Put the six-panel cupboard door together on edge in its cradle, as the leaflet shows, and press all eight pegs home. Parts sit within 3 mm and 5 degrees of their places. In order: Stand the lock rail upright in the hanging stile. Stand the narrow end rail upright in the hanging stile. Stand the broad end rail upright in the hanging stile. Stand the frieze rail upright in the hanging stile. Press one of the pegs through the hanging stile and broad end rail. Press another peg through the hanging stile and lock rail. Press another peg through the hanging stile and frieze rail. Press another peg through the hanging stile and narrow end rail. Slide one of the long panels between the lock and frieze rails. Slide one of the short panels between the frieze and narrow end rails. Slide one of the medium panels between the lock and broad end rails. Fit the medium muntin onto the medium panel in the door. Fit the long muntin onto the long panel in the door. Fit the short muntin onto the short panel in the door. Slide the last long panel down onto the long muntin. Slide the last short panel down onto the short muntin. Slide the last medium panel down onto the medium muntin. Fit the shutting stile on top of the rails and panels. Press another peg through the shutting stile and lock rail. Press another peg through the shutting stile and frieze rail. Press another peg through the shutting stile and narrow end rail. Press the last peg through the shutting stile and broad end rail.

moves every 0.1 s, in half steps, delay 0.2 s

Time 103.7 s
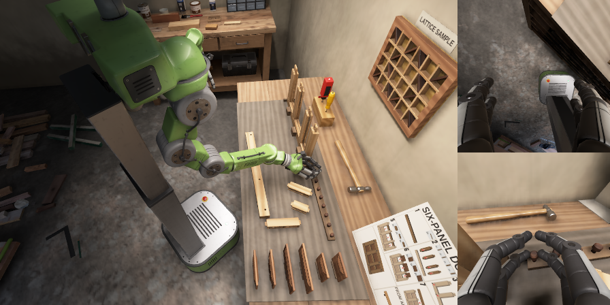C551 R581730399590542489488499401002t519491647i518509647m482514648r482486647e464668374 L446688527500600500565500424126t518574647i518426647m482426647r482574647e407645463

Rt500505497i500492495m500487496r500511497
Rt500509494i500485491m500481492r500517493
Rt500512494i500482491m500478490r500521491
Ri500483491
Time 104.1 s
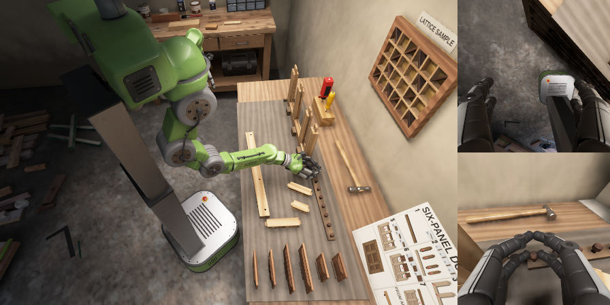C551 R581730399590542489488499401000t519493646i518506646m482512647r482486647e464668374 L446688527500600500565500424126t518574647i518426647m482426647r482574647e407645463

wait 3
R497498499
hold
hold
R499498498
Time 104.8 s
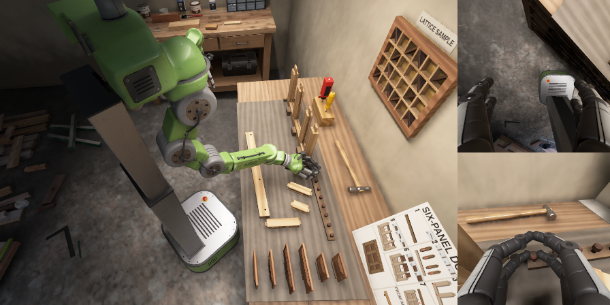C551 R581730399590542489488499401000t519494645i518505645m482512647r482487646e464668374 L446688527500600500565500424126t518574647i518426647m482426647r482574647e407645463

hold
R499496498
R499490498
R496480498504502500500
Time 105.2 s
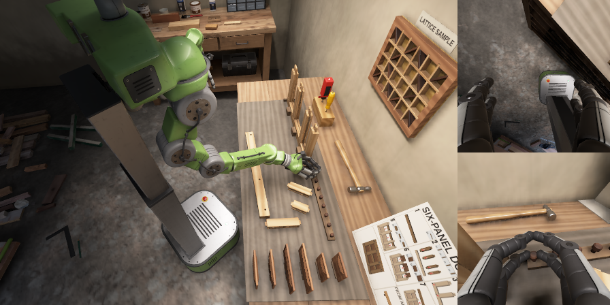C551 R581730399590542489488499401000t519494645i518505645m482512647r482487646e464668374 L446688527500600500565500424126t518574647i518426647m482426647r482574647e407645463

R490472495510504501500
R478470490517512501500
R464476485531524500500
R455484485542532500500e467502481
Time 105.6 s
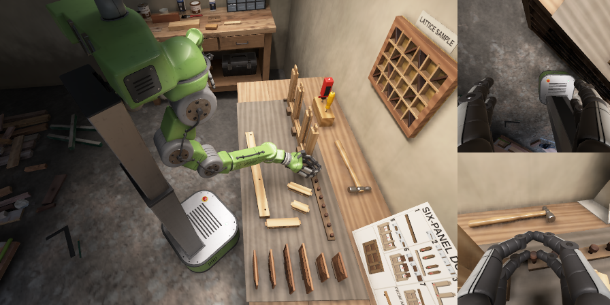C551 R580726399590543490487503401000t519494645i518505645m482512647r482487646e462667373 L446688527500600500565500424126t518574647i518426647m482426647r482574647e407645463

R447492491548536501500
R442500501550540501500
R499500498500500500500
hold
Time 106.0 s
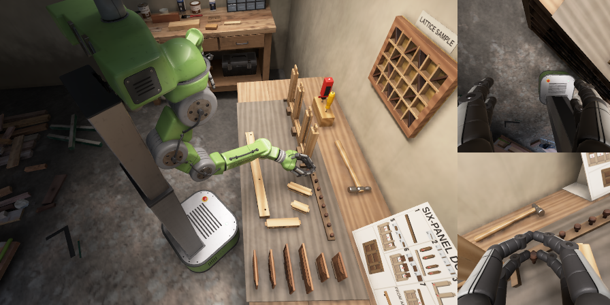C551 R571722396587547483466530411000t519494645i518505645m482512647r482487646e455666369 L445688527500600500565500424126t518574647i518426647m482426647r482574647e407646463

hold
hold
hold
R499498498
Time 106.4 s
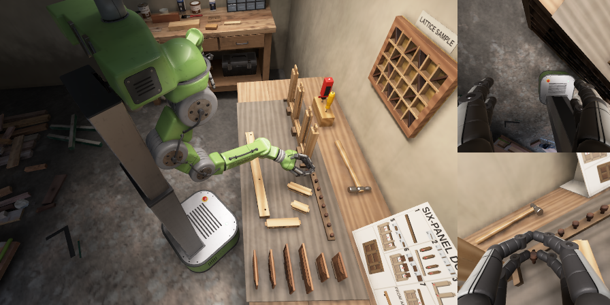C551 R571723396587547483466530411000t519494645i518505645m482512647r482487646e455666369 L446688527500600500565500424126t518574647i518426647m482426647r482574647e407646463

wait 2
R497500499502502499500
R497500502506508499500
R493498507512518500500
R489498516521534499500
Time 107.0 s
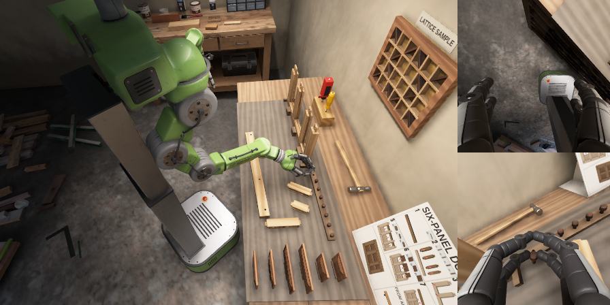C551 R571723396586547482465531412000t519494645i518505645m482512647r482487646e455666369 L446688527500600500565500424126t518574647i518426647m482426647r482574647e407646463

R484500524528546499500
R479500534531554497500
R473502543535558495500
R471502549536558494500
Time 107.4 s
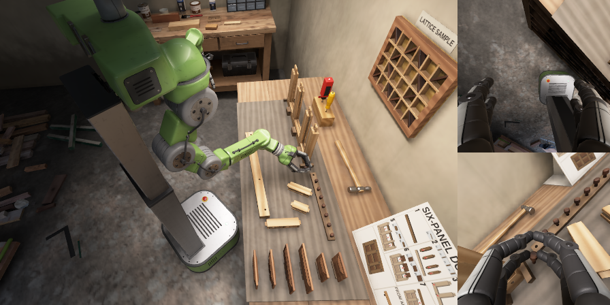C551 R568723400580550468444545431000t519494645i518505645m482512647r482487646e461667372 L445688527500600500565500424126t518574647i518426647m482426647r482574647e407646463

R470504554536558494500
R468504558538556493500
R470502561539556490500
R470504566540556489500
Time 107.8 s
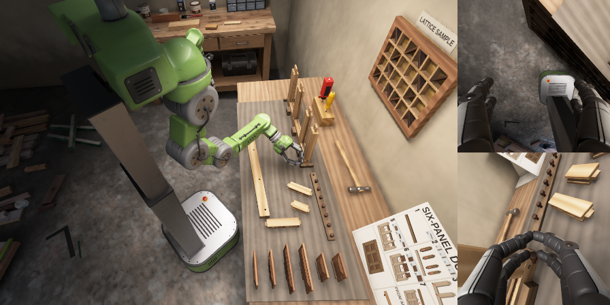C551 R562724411565557451426562475000t519494645i518505645m482512647r482487646e471667383 L446688527500600500565500424126t518574647i518426647m482426647r482574647e407646463

R471504570542554488500
R473504574544552487500
R477504576545550486500
R479506579547548485500
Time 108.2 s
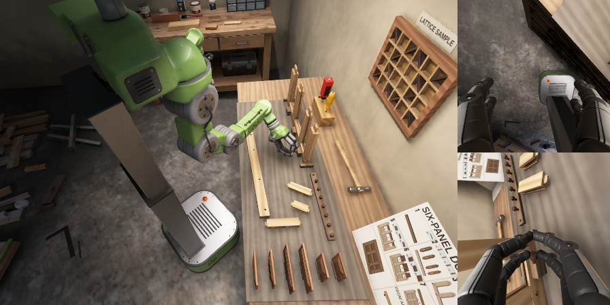C551 R555725425550568446433570525000t519494645i518505645m482512647r482487646e479665396 L446688527500600500565500424126t518574647i518426647m482426647r482574647e407646463

R480506581550544485500
R482506584551542484500
R485508585554540485500
R488508583555536487500
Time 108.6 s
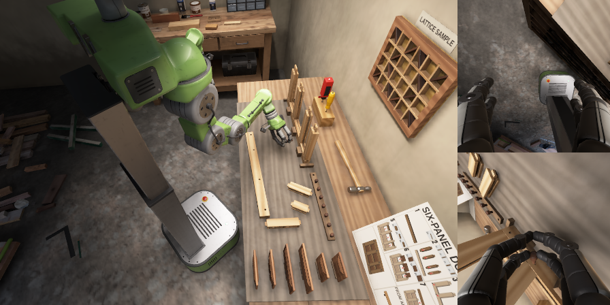C551 R550727444541580456458559569000t519494645i518505645m482512647r482487646e483663406 L445688527500600500565500424126t518574647i518426647m482426647r482574647e407646463

R491506579559534489500
R494506570557530490500
R497506559554526492500
R497504540542518495500
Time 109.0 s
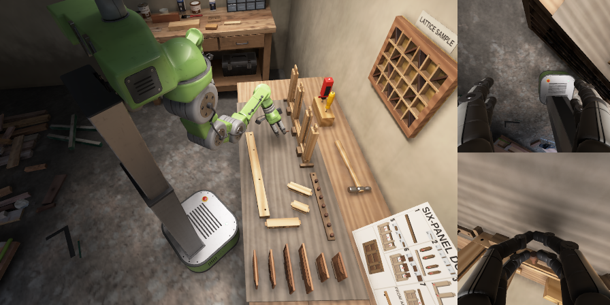C551 R548729463541589480486527595000t519494645i518505645m482512647r482487646e484664409 L445688527500600500565500424126t518574647i518426647m482426647r482574647e407646463

R498502520529512498500
R500500507516506499500
hold
hold
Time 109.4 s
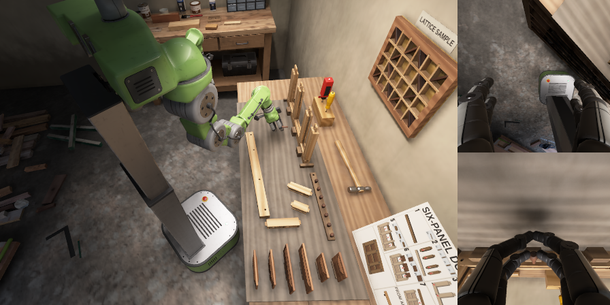C551 R547730471542591498500503600000t519494645i518505645m482512647r482487646e482667406 L445688527500600500565500424126t518574647i518426647m482426647r482574647e407646463

hold
hold
B502502500
B508509500
B516520500
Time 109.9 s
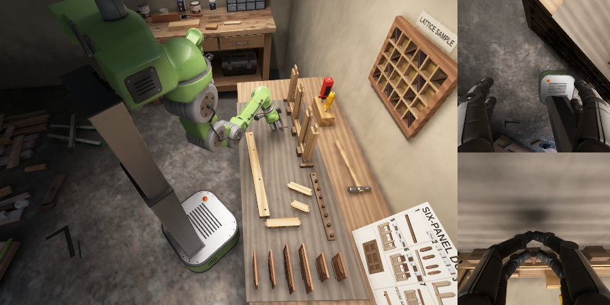C551 R547730472542591500500500600000t519494645i518505645m482512647r482487646e482668406 L445688527500600500565500424126t518574647i518426647m482426647r482574647e407646463

B524529501
B531536501
B536542501
B538546500
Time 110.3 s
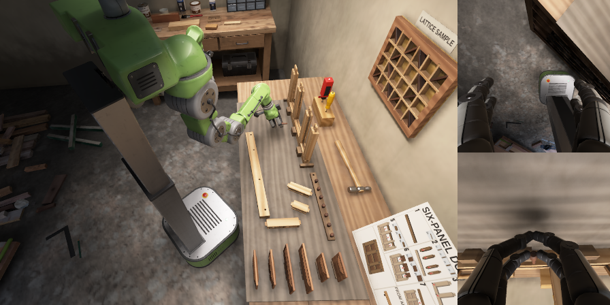C551 R547730480542591500500499600000t519494645i518505645m482512647r482487646e482668416 L445687535500600501565501424126t518574647i518426647m482426647r482574647e407646473

B539547500
B537545501
L497496492 B534540501
B530535501
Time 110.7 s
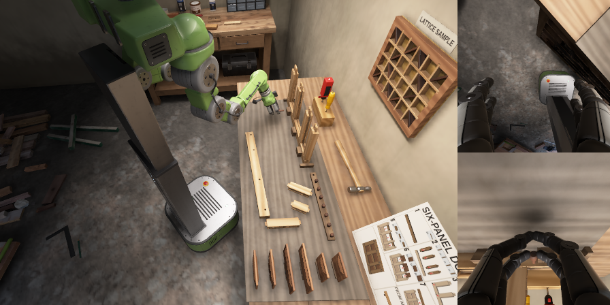C551 R547731505542591500500501600000t519494645i518505645m482512647r482487646e482668442 L445689561500600500565500424126t518574647i518426647m482426647r482574647e407646500

B524528500
B516519500
B507509500
hold
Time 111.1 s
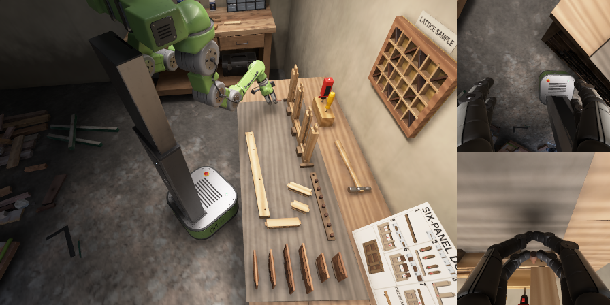C551 R547730530542591500500501600000t519494645i518505645m482512647r482487646e481668463 L445689585500600500565500424126t518574647i518426647m482426647r482574647e406646520

hold
hold
hold
hold
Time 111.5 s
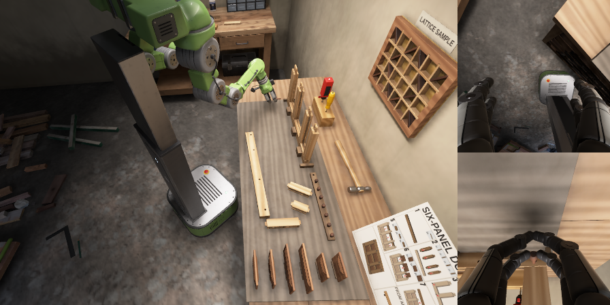C551 R547730532542591500500500600000t519494645i518505645m482512647r482487646e481668465 L444688586500600500565500424126t518574647i518426647m482426647r482574647e406646522

hold
hold
hold
hold
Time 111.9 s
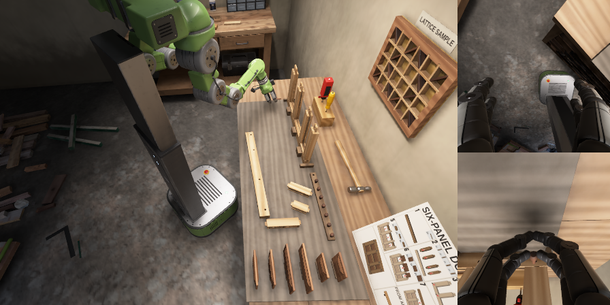C551 R547730532542591500500500600000t519494645i518505645m482512647r482487646e481668466 L445689587500600500565500424126t518574647i518426647m482426647r482574647e407646523

hold
hold
hold
R511512503
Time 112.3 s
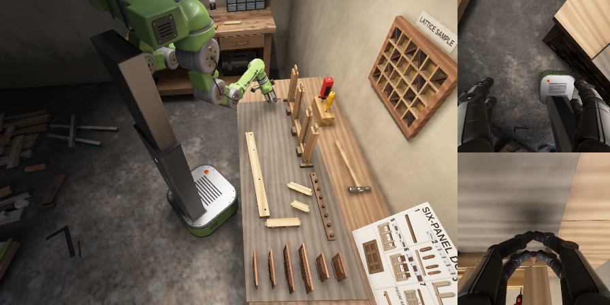C551 R547730532542591500500500600000t519494645i518505645m482512647r482487646e481668466 L444688587500600500565500424126t518574647i518426647m482426647r482574647e406646523

R521524503
R525526503
R524524501502498499500
R514514500
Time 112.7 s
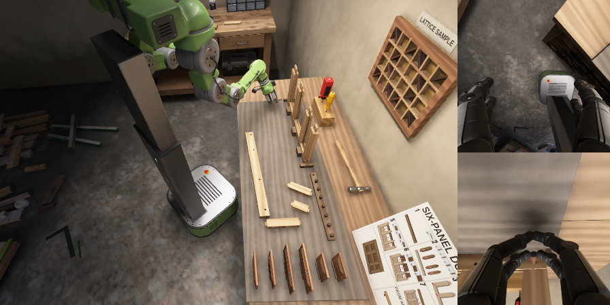C551 R549733533542591500500501600000t519494645i518505645m482512647r482487646e483667467 L444689587500600500565500424126t518574647i518426647m482426647r482574647e406646523

hold
hold
hold
hold
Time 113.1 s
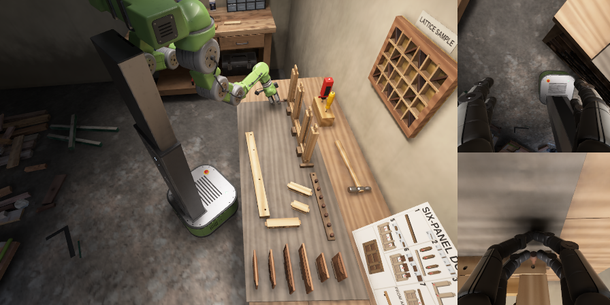C551 R553737533542591500499500600000t519494645i518505645m482512647r482487646e485666469 L445688587500600500565500424126t518574647i518426647m482426647r482574647e406646523

hold
R508500497
R517500497
R523498495
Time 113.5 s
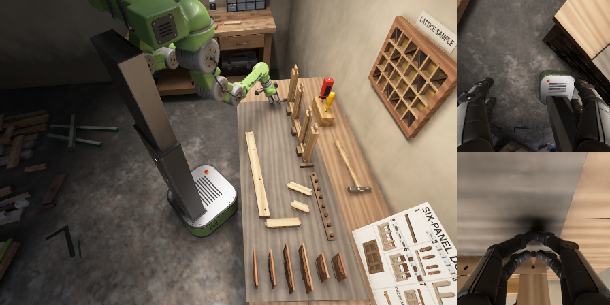C551 R553736533542591501499500600000t519494645i518505645m482512647r482487646e485666469 L444688587500600500565500424126t518574647i518426647m482426647r482574647e406646523

R524496497
R523498495
R522498498
R523498500
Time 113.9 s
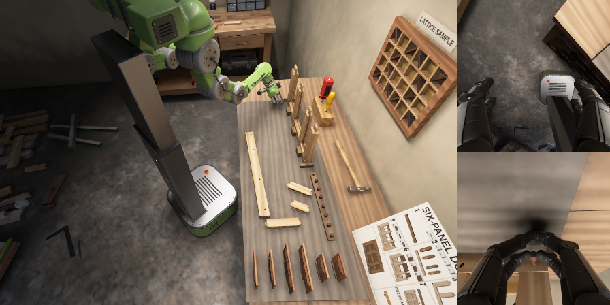C551 R557737533542591501499500600000t519494645i518505645m482512647r482487646e488665470 L445688587500600500565500424126t518574647i518426647m482426647r482574647e406646523

R524498497
R522498498
R518498498
R511498498
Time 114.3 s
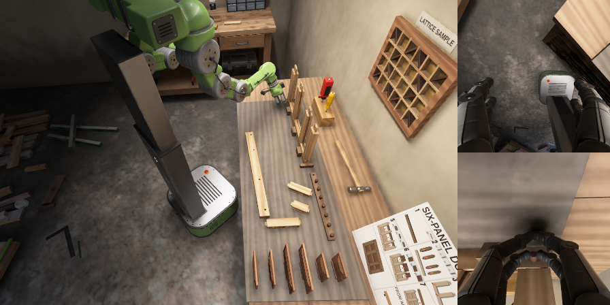C551 R563737533542591500499500600000t519494645i518505645m482512647r482487646e491663472 L445688587500600500565500424126t518574647i518426647m482426647r482574647e406646523

hold
R501498497
R496498498
Rt500505497i500491495m500485494r500514494
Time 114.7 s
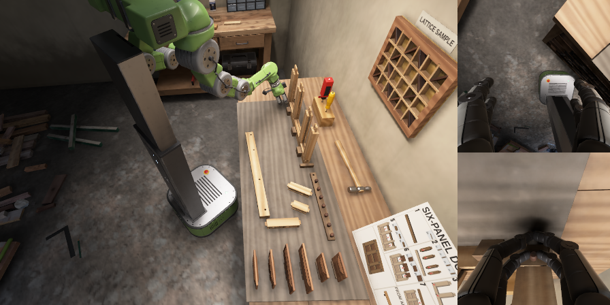C551 R564737533542591500499500600000t519494645i518505645m482512646r482487646e492662473 L444688587500600500565500424126t518574647i518426647m482426647r482574647e406646523

Rt500496500i500503499m500497498r500504498
Rt500489501i500512501m500505500r500496500
Rt500489501i500513502m500506500r500495500
Ri500510502m500506500r500495500
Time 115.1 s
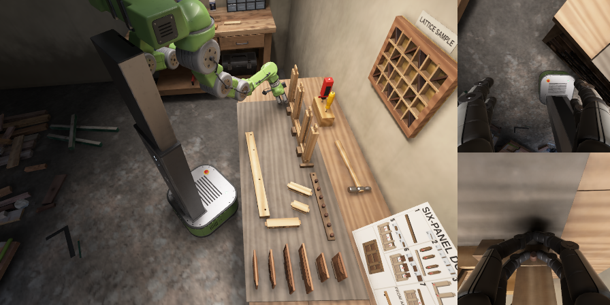C551 R564737533542591501499500600000t519493645i518505645m482512647r482486646e492662472 L445688587500600500565500424126t518574647i518426647m482426647r482574647e406646523

Rm500503500r500497500
Rm500501500r500499500
hold
Rr500501500
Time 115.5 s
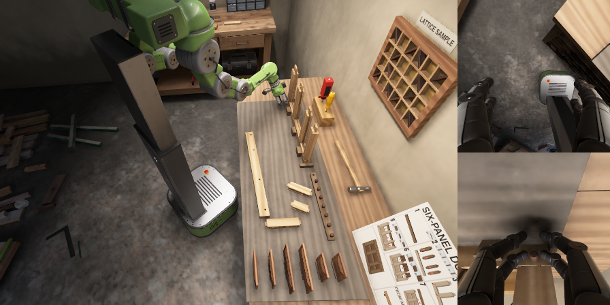C551 R564737533542591501499500600019t519482646i518517647m482519647r482481646e492662472 L445688587500600500565500424126t518574647i518426647m482426647r482574647e406646523

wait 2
R489498497
R480494494
R464488480
R452480461498498501500i500501500r500499500
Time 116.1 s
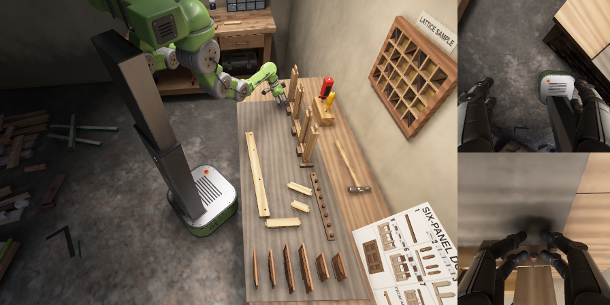C551 R563736533542591501499500600020t519482646i518518647m482519647r482482646e491663472 L445688587500600500565500424126t518574647i518426647m482426647r482574647e406646523

R449480430493494504500
R458482406488486510500
R472488395477476519500
R484492392468466525500
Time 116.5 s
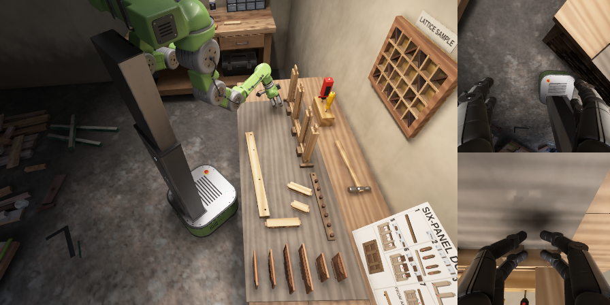C551 R553733522540592499495503600020t519482646i518518647m482519647r482481646e483669462 L444688587500600500565500424126t518574647i518426647m482426647r482574647e406646523

R491498395464458530500
R495500394461456532500
R496500392461454532500
R498500388461452532500
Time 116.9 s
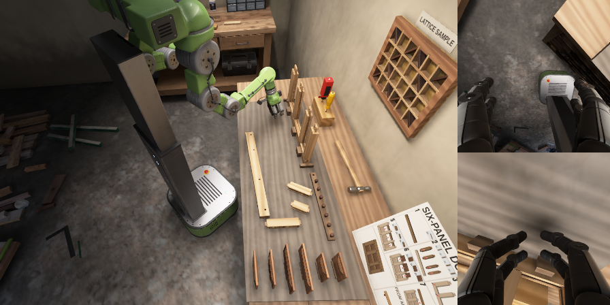C551 R549731501527596489471519594021t519482646i518519647m482519647r482481646e480670452 L444688587500600500565500424126t518574647i518426647m482426647r482574647e407646523

R500500384461450529500
R501502381463450528500
R501504377465450527500
R505504376465450527500
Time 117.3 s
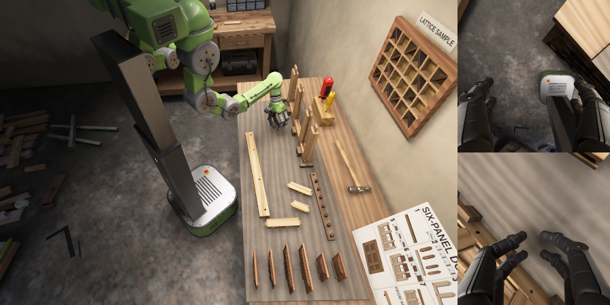C551 R548732474512594467430532565021t519482646i518519647m482519647r482481646e480668448 L445688587500600500565500424126t518574647i518426647m482426647r482574647e406646523

R507502375465450524500
R508502374468450520500
R511500375470452516500
R514500376469452515500
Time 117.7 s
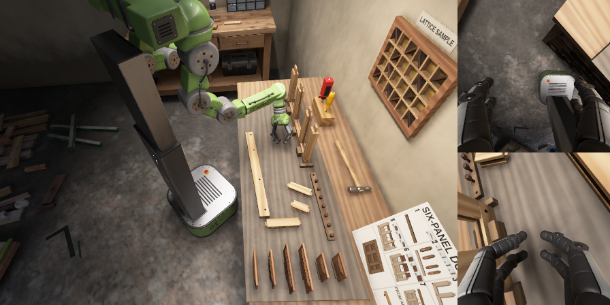C551 R550732447511586449407527526021t519482646i518519647m482519647r482481646e477667442 L445688587500600500565500424126t518574647i518426647m482426647r482574647e407646523

R520498377470452512500
R524496376470452509500e461502480
R531494379471452506500e463502483
R539490386471452502500e468506490
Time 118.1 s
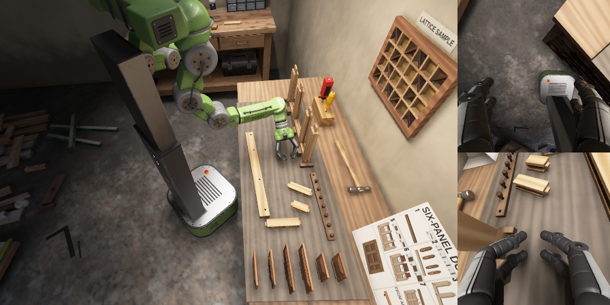C551 R554732420523576438403518487021t519482646i518519647m482519647r482481646e469669436 L445688587500600500565500424126t518574647i518426647m482426647r482574647e407646523

R550486395467452497500e478508495
R561480410464452492500
R570476435463454490500
R572476457465458489500
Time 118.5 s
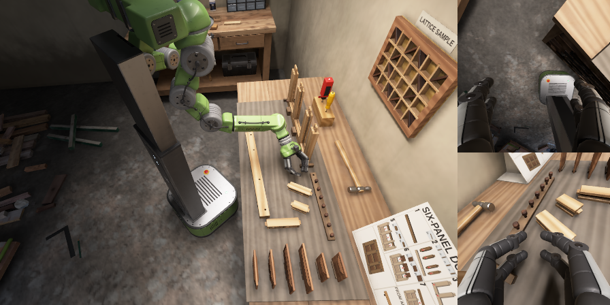C551 R565729396544562435413510451021t519482646i518519647m482519647r482481646e463669433 L445688587500600500565500424126t518574647i518426647m482426647r482574647e407646523

R560482479474470493500
R540488492484484493500
R519494497492492495500
hold
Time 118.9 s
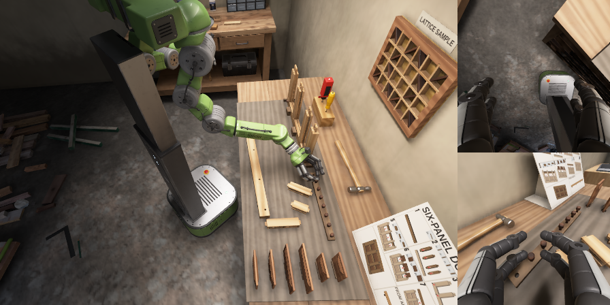C551 R580724388564545437429501429021t519482646i518519647m482519647r482481646e466671433 L445688587500600500565500424126t518574647i518426647m482426647r482574647e407646523

hold
hold
R497512499
R497526499498500501500
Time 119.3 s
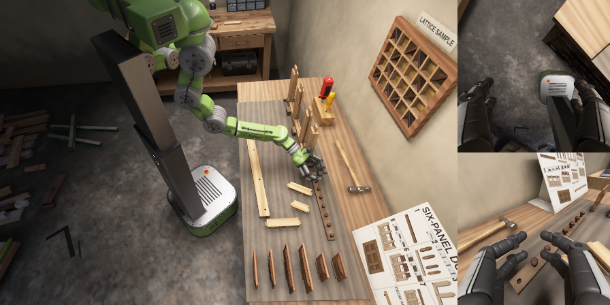C551 R581724388566542438431500428021t519482646i518519647m482519647r482481646e467672433 L445688587500600500565500424126t518574647i518426647m482426647r482574647e407646523

R500528500
R500522500
R497512499
hold
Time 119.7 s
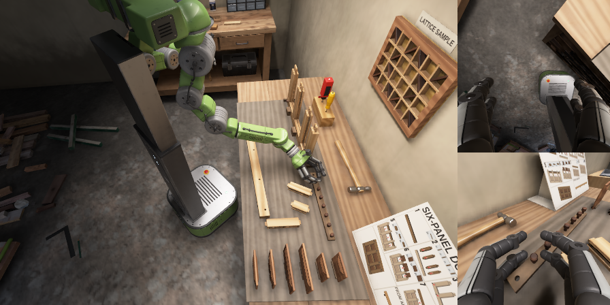C551 R581729388565542437431499428021t519482646i518519647m482519647r482481646e469673433 L445688587500600500565500424126t518574647i518426647m482426647r482574647e407646523

hold
Rt500502500i500497500m500497500r500502500
Rt500504500i500495500m500495500r500504500
Rt500504500i500495500m500495500r500504500
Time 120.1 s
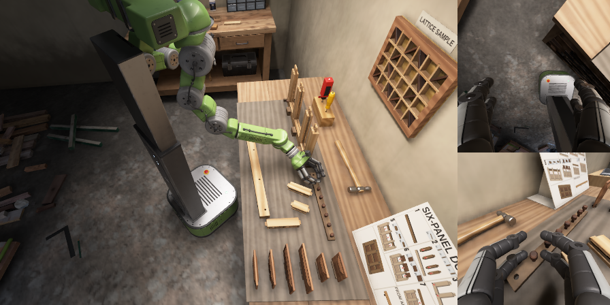C551 R581730388565542437431499428021t519482646i518519647m482518647r482481646e469673433 L445688587500600500565500424126t518574647i518426647m482426647r482574647e407646523

Rt500504500i500495500m500495500r500504500
Rt500504500i500495500m500495500r500504500
Rt500504500i500495500m500499500r500499500
Rt500504500i500495500r500499500
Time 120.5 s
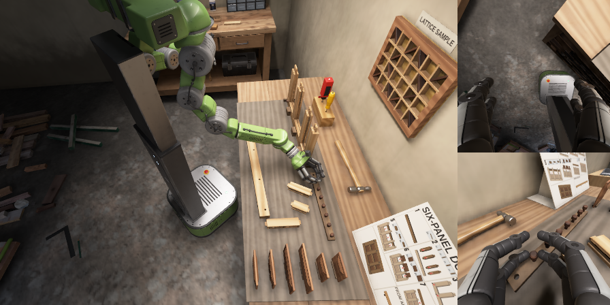C551 R581730388565542437431499428010t519487646i518513647m482514647r482485647e469673433 L445688587500600500565500424126t518574647i518426647m482426647r482574647e407646523

Rt500504500i500494500m500500499
Rt500504501i500495500r500501500
Rt500504501
Rt500501499i500496498m500496499r500504499
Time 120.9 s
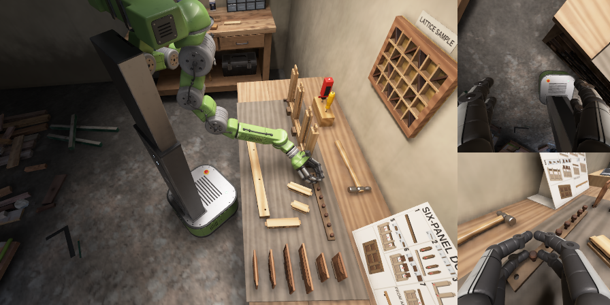C551 R581730388565542437431499428001t519491646i518508647m482513647r482483647e469673433 L445688587500600500565500424126t518574647i518426647m482426647r482574647e407646523

Rt500505496i500490495m500489496r500511496
Rt500510494i500483491m500483493r500517493
Rt500512493i500481489m500480491r500520491
Rt500512494
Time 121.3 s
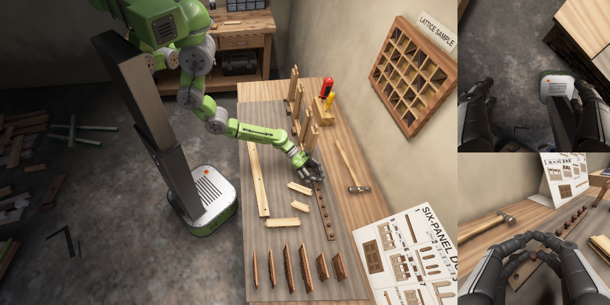C551 R581730388565542437431499428000t519493646i518505646m482512646r482485647e469673433 L445688587500600500565500424126t518574647i518426647m482426647r482574647e407646523

Ri500482490
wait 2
R499492498
R497484499
R488476503502504496500
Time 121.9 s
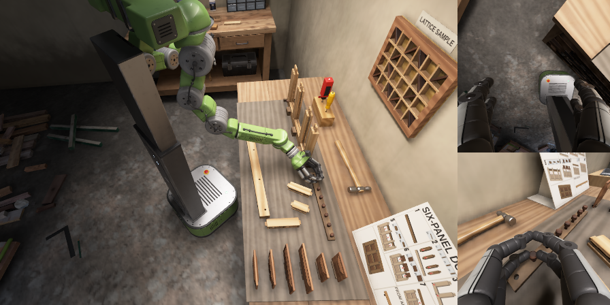C551 R581730388565542437431499428000t519494646i518504646m482511646r482486646e469673433 L445688587500600500565500424126t518574647i518426647m482426647r482574647e407646523

R475474506506510494500
R461478513512522485500
R446488522518534477500
R435500531523542469500
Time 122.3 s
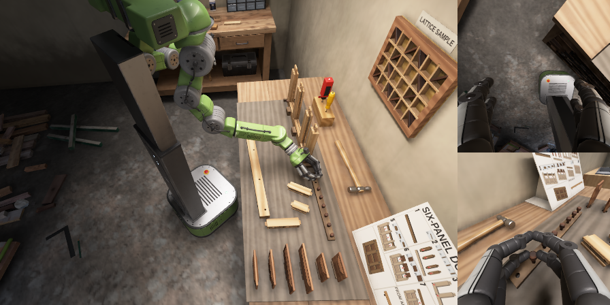C551 R578725389563542435427504432000t519494646i518504646m482511646r482486646e466672433 L445688587500600500565500424126t518574647i518426647m482426647r482574647e407646523

R431510541528546466500
R433514551532546464500
R436516564535544462500
R444516576538542462500
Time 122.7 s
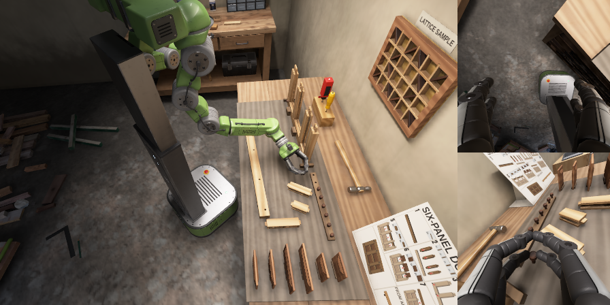C551 R563725397551542425415534461000t519494646i518504646m482511646r482486646e460673433 L445688587500600500565500424126t518574647i518426647m482426647r482574647e407646523

R451516583541540465500
R459514592545538467500
R467512598548536467500
R477508602552534470500
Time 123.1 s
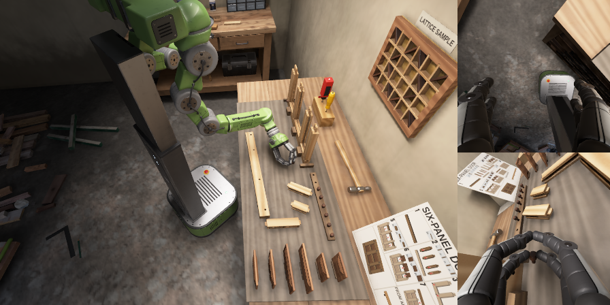C551 R551729414541552425422563501000t519494646i518504646m482511646r482486646e458673431 L445688587500600500565500424126t518574647i518426647m482426647r482574647e407646523

R482506603553532472500
R488506605555532475500
R491506602557530478500
R497504601558530480500
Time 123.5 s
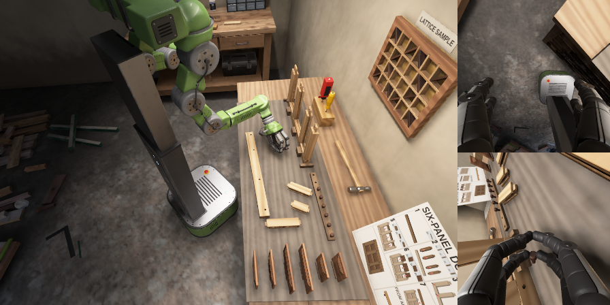C551 R546731437538569438444570544000t519494646i518504646m482511646r482486646e460673432 L445688587500600500565500424126t518574647i518426647m482426647r482574647e407646523

R501504599559530482500
R504502597559530484500
R507504595560530486500
R509504593561530488500
